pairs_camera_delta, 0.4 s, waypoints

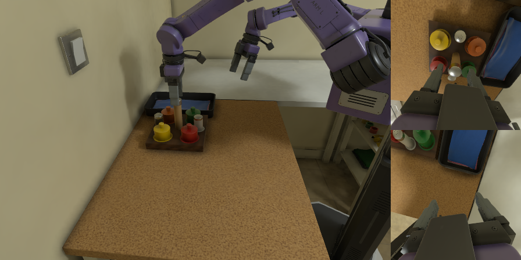R 178 -235 1025, -27 86 44, -31 -51 80, 92. L -65 -114 865, 3 84 55, 12 -55 83, 60. Base. Camera 532, -3 -84 -55

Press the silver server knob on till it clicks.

R: position x=+0 y=+0 z=+0 | L: position x=+6 y=-18 z=-33 rotation rx=+0.0 ry=+0.0 rz=+0.0 grip=+13 | base forward=+0 left=+0 turn_left=+0.0
